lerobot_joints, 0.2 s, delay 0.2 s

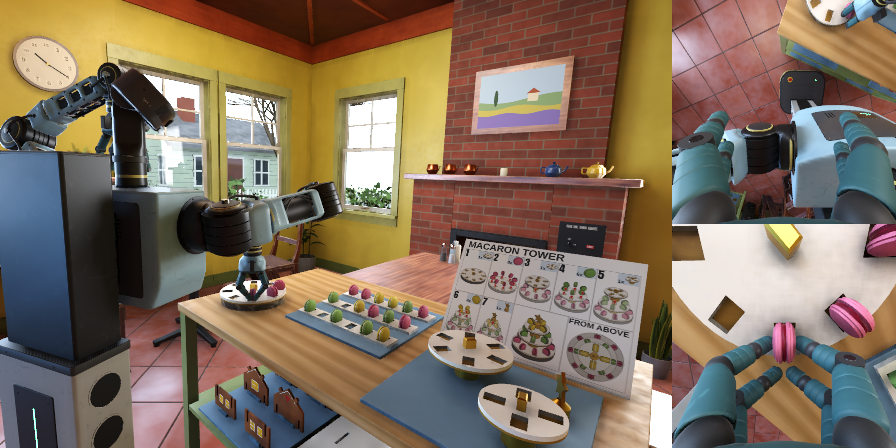R joints 102 26 -113 106 -84 71 -45, 419 -60 55, 0 -1 -100, 53 -85 0, 18, tips 19 -17 131, 19 17 131, -19 10 128, -19 -10 128. L joints 170 53 -98 115 -18 115 -13, 179 182 453, 0 0 -100, 0 -100 0, 112, tips 19 66 131, 19 -66 131, -19 -66 131, -19 66 131. Torso joints 626. Base. Camera -514 -678 451, 93 34 -14, 35 -94 3
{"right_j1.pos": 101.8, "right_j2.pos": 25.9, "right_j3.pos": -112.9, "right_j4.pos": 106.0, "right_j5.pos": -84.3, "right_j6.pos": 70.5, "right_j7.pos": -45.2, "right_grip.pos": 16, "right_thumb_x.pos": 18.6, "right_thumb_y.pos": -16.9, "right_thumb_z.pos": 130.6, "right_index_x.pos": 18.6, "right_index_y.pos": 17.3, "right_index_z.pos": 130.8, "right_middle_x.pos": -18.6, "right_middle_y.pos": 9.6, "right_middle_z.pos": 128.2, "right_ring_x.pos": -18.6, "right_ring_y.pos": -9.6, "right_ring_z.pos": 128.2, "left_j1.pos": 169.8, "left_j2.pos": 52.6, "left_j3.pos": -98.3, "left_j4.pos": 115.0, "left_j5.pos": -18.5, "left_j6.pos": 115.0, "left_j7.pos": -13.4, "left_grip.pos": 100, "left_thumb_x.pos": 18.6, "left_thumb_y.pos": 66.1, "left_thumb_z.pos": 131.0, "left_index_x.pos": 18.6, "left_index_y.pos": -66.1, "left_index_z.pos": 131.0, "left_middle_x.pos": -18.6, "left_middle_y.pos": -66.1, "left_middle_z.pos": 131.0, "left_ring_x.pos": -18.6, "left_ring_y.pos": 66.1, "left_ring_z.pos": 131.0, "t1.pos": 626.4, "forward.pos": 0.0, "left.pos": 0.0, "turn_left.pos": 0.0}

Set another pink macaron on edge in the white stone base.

{"right_j1.pos": 102.2, "right_j2.pos": 26.2, "right_j3.pos": -112.7, "right_j4.pos": 106.2, "right_j5.pos": -84.0, "right_j6.pos": 70.8, "right_j7.pos": -45.3, "right_grip.pos": 24, "right_thumb_x.pos": 18.6, "right_thumb_y.pos": -22.7, "right_thumb_z.pos": 130.9, "right_index_x.pos": 18.6, "right_index_y.pos": 23.3, "right_index_z.pos": 131.0, "right_middle_x.pos": -18.6, "right_middle_y.pos": 15.6, "right_middle_z.pos": 129.2, "right_ring_x.pos": -18.6, "right_ring_y.pos": -15.6, "right_ring_z.pos": 129.2, "left_j1.pos": 169.8, "left_j2.pos": 52.6, "left_j3.pos": -98.3, "left_j4.pos": 115.0, "left_j5.pos": -18.5, "left_j6.pos": 115.0, "left_j7.pos": -13.3, "left_grip.pos": 100, "left_thumb_x.pos": 18.6, "left_thumb_y.pos": 66.1, "left_thumb_z.pos": 131.0, "left_index_x.pos": 18.6, "left_index_y.pos": -66.1, "left_index_z.pos": 131.0, "left_middle_x.pos": -18.6, "left_middle_y.pos": -66.1, "left_middle_z.pos": 131.0, "left_ring_x.pos": -18.6, "left_ring_y.pos": 66.1, "left_ring_z.pos": 131.0, "t1.pos": 626.4, "forward.pos": -0.1, "left.pos": 0.0, "turn_left.pos": 0.0}
